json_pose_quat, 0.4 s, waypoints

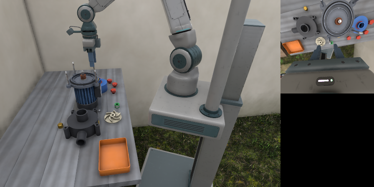R 495 69 1058, 0 -1 -100, 33 -94 1, 43. Base. Camera 33 814 1401, 24 -82 -52, -96 -29 2
{"arm": {"position": [0.495, 0.069, 1.058], "rotation": [0.005, 0.986, 0.169, 0.000], "gripper": 0.043}, "base": [0.000, 0.000, 0.000]}

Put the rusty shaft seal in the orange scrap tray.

{"arm": {"position": [0.571, 0.046, 1.054], "rotation": [0.005, 0.986, 0.167, 0.007]}}
